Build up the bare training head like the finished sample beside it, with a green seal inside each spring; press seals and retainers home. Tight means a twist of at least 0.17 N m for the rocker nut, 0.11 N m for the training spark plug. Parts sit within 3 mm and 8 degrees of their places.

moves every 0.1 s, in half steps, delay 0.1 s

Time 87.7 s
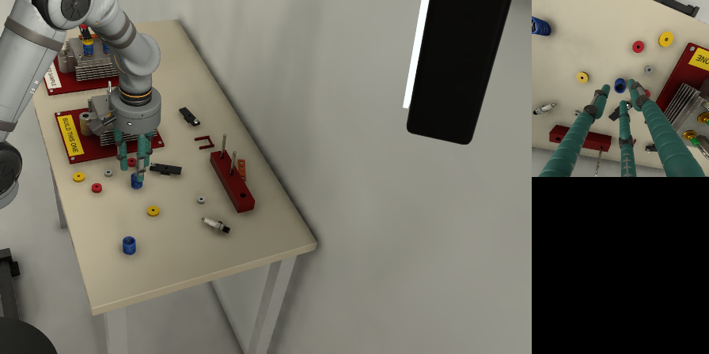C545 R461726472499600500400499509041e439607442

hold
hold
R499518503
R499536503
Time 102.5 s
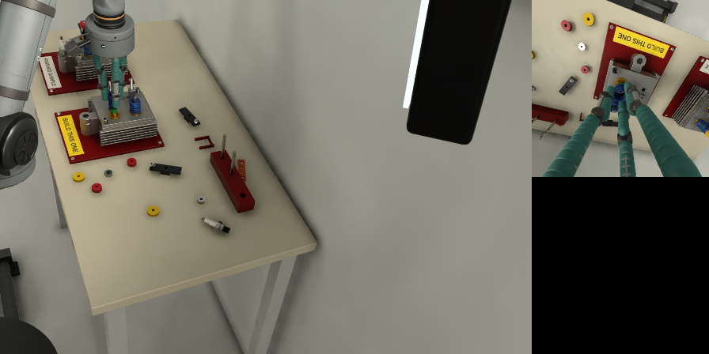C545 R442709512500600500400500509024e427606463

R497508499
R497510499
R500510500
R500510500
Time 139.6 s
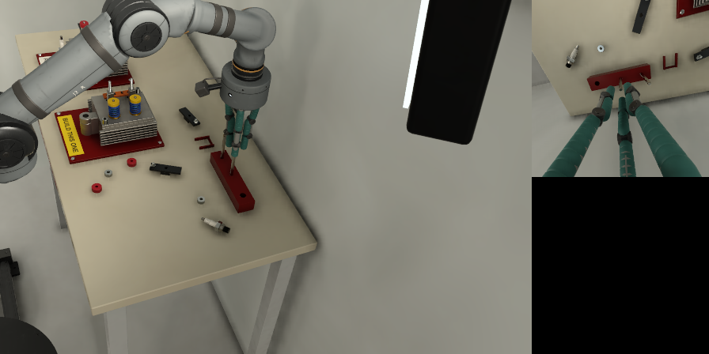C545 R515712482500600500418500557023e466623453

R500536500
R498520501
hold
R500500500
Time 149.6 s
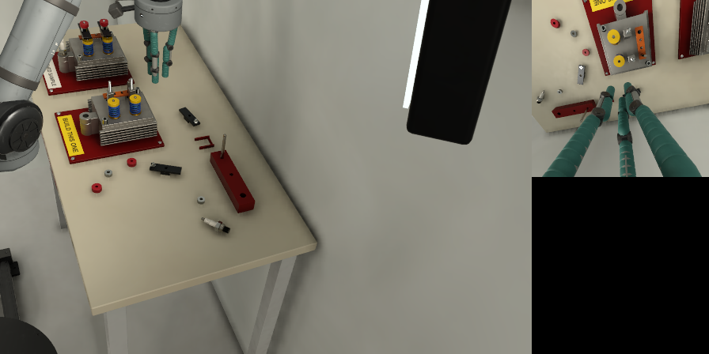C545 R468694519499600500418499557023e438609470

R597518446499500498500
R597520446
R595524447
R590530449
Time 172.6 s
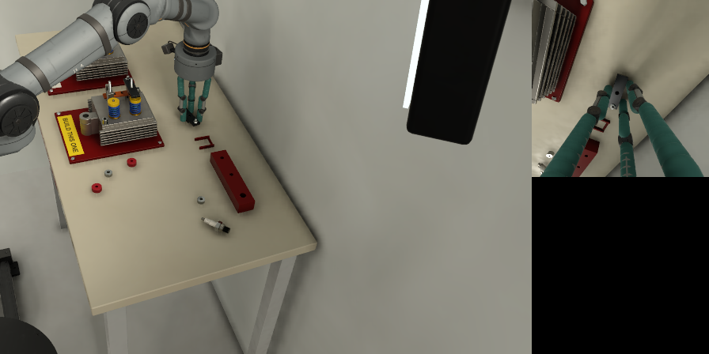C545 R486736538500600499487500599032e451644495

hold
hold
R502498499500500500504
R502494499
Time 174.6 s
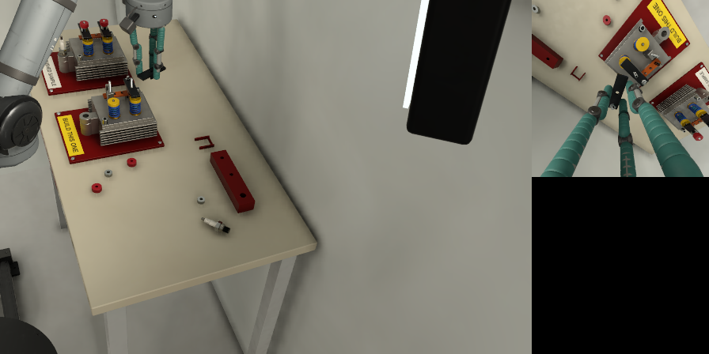C545 R457695527500600500414500450032e432608475

R436478474498418501500
R433484473498416501500
R436498474498418501500
R441512476498422501500
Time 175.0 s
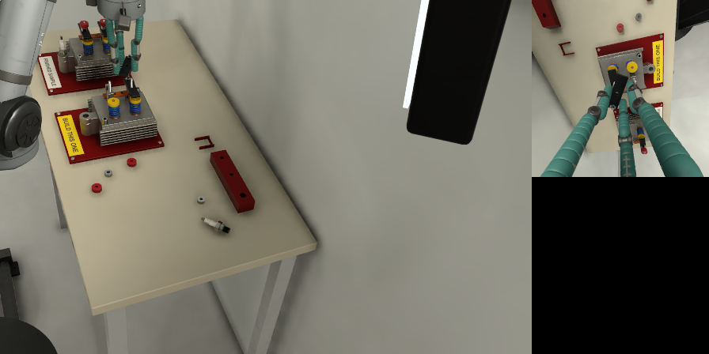C545 R443692521501600500459500409032e425602467

R459526484499438503500
R477532490499458503500
R491528495501480502500
R497516499500494500500
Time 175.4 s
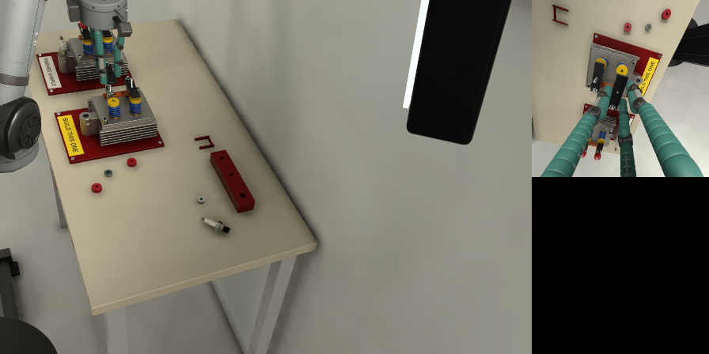C545 R437698518500600500491500400032e423602466

hold
hold
hold
R500502500
R502506499
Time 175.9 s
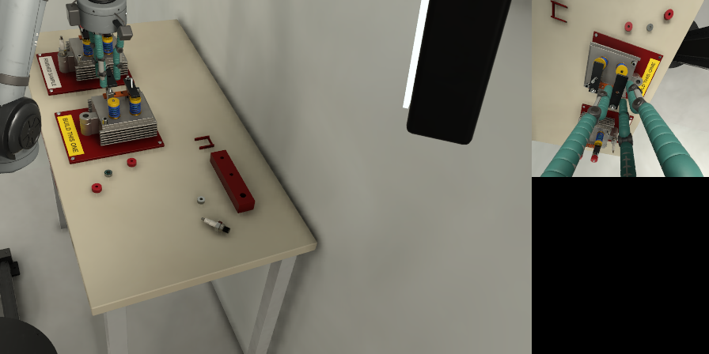C545 R437698519500600499491499400032e423602466

R501508497
R502510499
R500510500
R500512500
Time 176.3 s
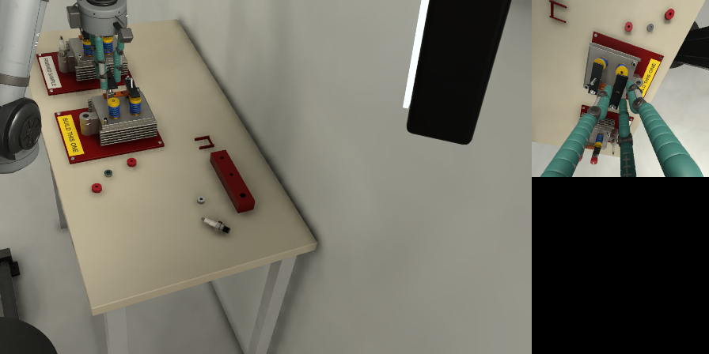C545 R438700518500600499491499400032e423603467

R500512500
R500510500
R500510500
R500512500
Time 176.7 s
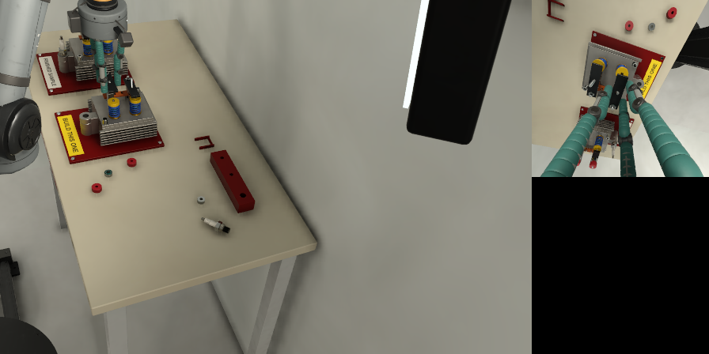C545 R437703518500600499491499400032e423603468

R500512500
R500510500
R500510500
R500512500
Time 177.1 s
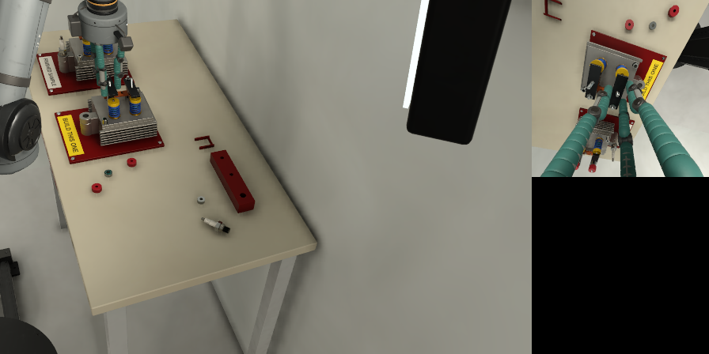C545 R437705518500600499491499400032e424604469

R500512500
R500510500
R500510500
R500508500
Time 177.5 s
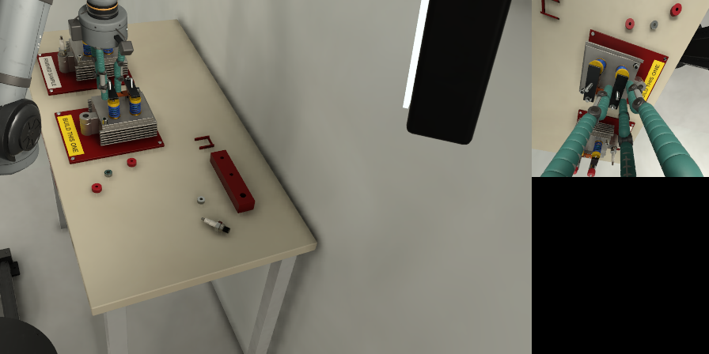C545 R437708518500600499491499400032e424605469

hold
hold
R500500500
hold
hold
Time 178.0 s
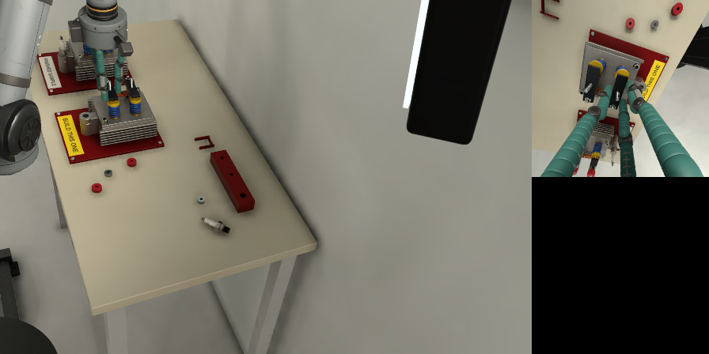C545 R437708518500600499491499400032e424605469

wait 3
R500500500500500500510
R500500500500500500509
hold
hold
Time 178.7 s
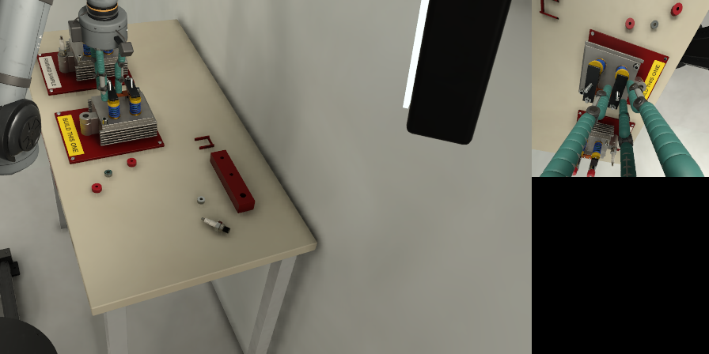C545 R437708518500600499491499400038e424605469

R500490500
R500468500
R501456487500506500500
R507458463500518500500
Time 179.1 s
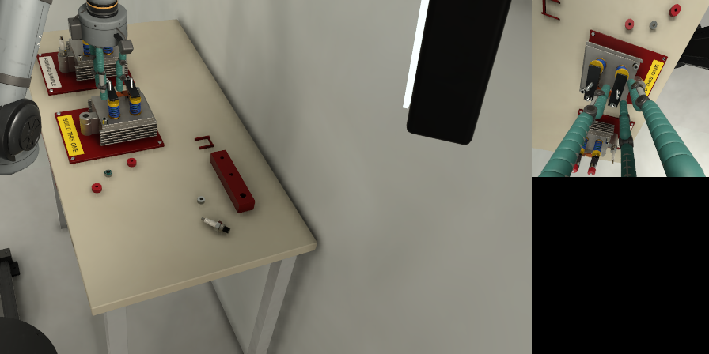C545 R437704518500600500491500400041e423603467

R511478442500528500492
R513506430500534500500
R512528428500538500500
R513538430500538500500
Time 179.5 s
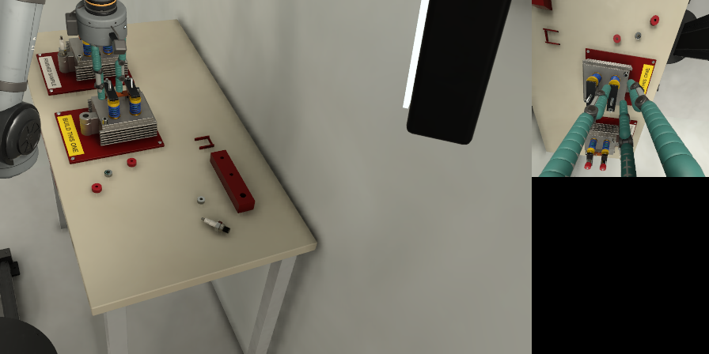C545 R440702505500600500470500405033e424599455

R513542435498538501500
R512546437498538501500
R510552440500538500500
R509556442500538500500
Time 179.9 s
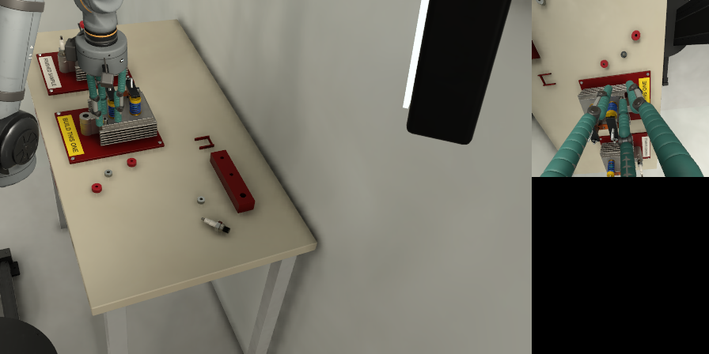C545 R442711492500600500444500417033e426599450

R510560449500538500500
R508564456500536500500
R506562467500532500500
R503554481500524500500
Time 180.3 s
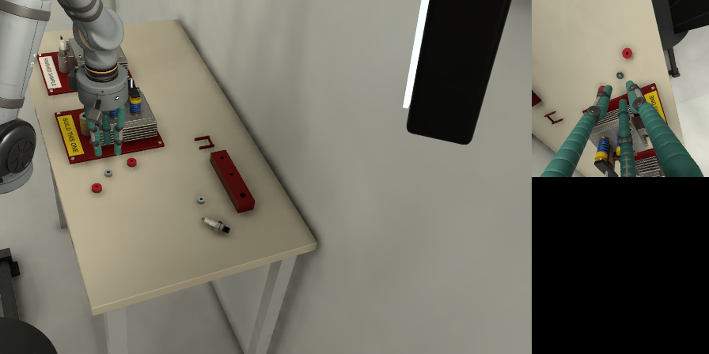C545 R444724481500600500423500436033e430602452

R501536491500512500500
R500516496500504500500
hold
hold
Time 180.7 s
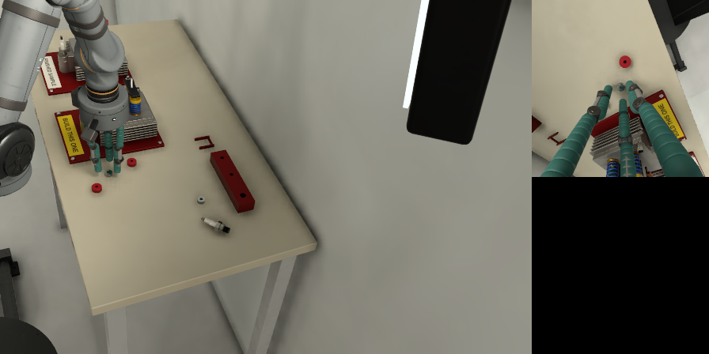C545 R444731479500600500418500443033e432605454

hold
R498512501
R498526501
R500528500502500499500
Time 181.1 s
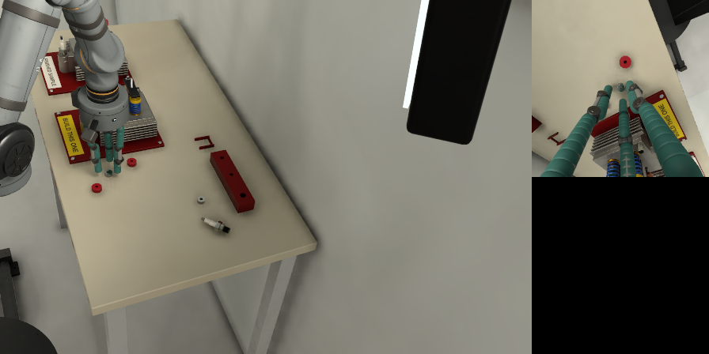C545 R444733479500600500418500442033e432607456

R500522500
R500512500
hold
R501500502
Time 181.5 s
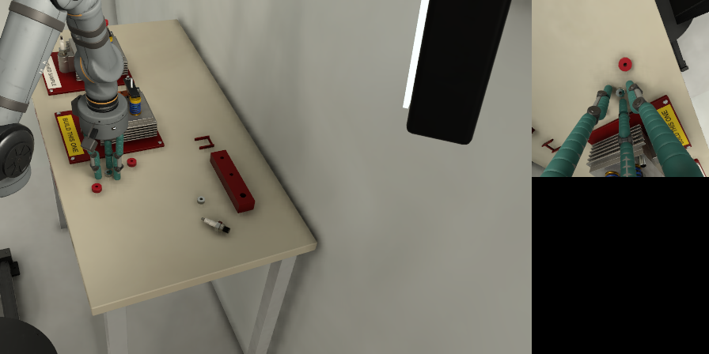C545 R444737479501600500418501443033e433608458

R500500500500500500477
hold
hold
hold
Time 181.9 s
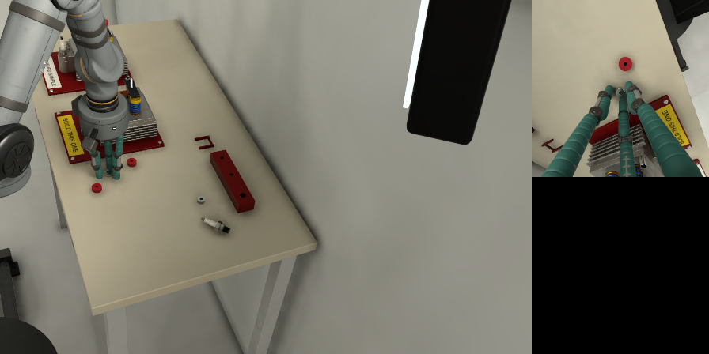C545 R444737479501600501418501443026e433608458

hold
hold
hold
hold
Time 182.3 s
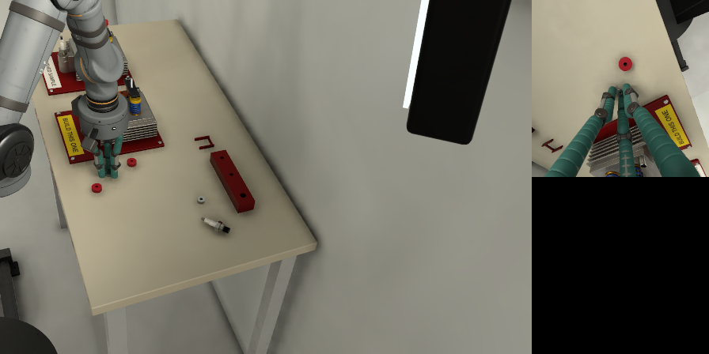C545 R444737479501600500418501443016e433608458

R500496500
R500482500
R499464503500502500500
R500446511500510500500
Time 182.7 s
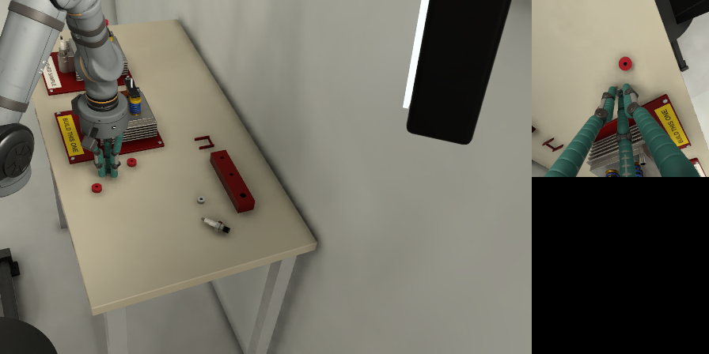C545 R444734479501600501418501443016e432606455

R504434520499520503500
R506426536499528503500
R507422551498530501500
R507424562498532501500
